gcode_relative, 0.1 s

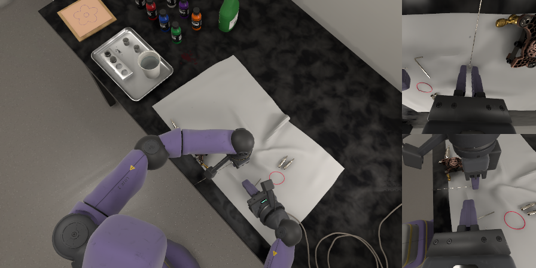R 454 19 59, 15 87 -47, 99 -17 0, 0. L 486 98 18, 0 1 -100, 19 98 1, 10. Camera 222 -39 1034, 23 25 -94, 75 -67 1

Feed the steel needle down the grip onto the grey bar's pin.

T1 G91 G1 X0.0 Y0.0 Z0.0 A0.0 B0.0 C0.0 S0.3
T2 G91 G1 X-0.3 Y0.5 Z0.0
